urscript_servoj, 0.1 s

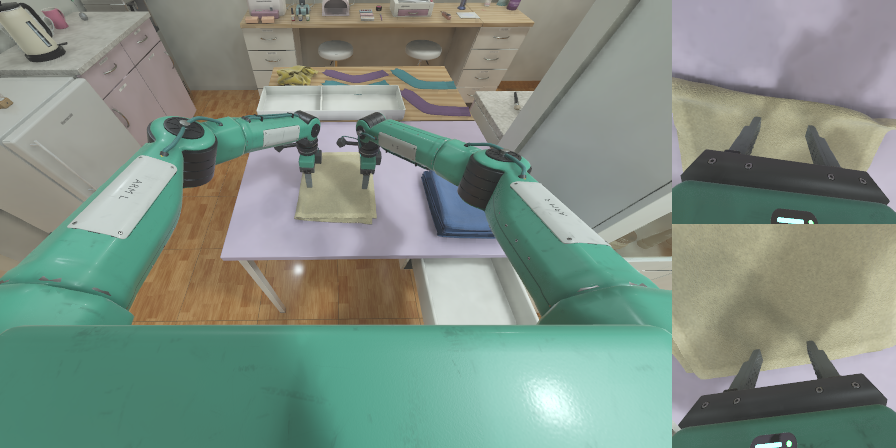R joints 73 10 -89 45 -100 77 129, 754 -106 853, -1 0 -100, 100 -4 -1, 66. L joints 82 6 -115 42 105 -67 -58, 759 92 855, -1 1 -100, 100 -5 -1, 66. Torso joints 714. Base. Head 0 56. Camera 130 -1 1492, 55 0 -83, 0 -100 0
servoj([1.2702, 0.1802, -1.5607, 0.7933, -1.7499, 1.3396, 2.2429]) # right
rq_move(103) # right
servoj([1.4300, 0.0993, -2.0139, 0.7304, 1.8260, -1.1737, -1.0157]) # left
rq_move(102) # left
set_torso([0.714])
set_base([0.000, 0.000, 0.0000])
set_head([-0.0006, 0.9806])

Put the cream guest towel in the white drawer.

servoj([1.2542, 0.1670, -1.5640, 0.7653, -1.7546, 1.3207, 2.2309]) # right
servoj([1.4064, 0.0891, -2.0106, 0.7034, 1.8138, -1.1580, -1.0248]) # left
set_base([0.000, 0.000, -0.0001])
